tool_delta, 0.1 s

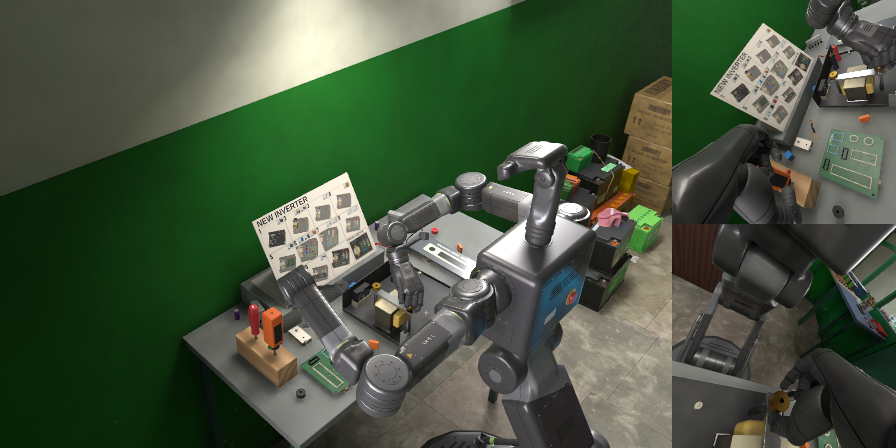R 214 1255 1371, 0 100 -1, 44 0 -90, 18, tips 15 24 124, 15 70 125, 6 43 74, -10 41 66, -22 39 59. L -83 1102 1162, 0 100 0, 6 0 -100, 20, tips 17 -22 107, 17 -72 108, 6 -43 74, -10 -40 66, -21 -39 59. Base. Camera 1375, 0 57 82, 100 1 0

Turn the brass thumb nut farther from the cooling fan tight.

R499499500501501444499t501500500i500500500m500500500r500500499l500500500 L500500500500500500501t500500500i500500500m500499500r500500499l500500500 B500500500
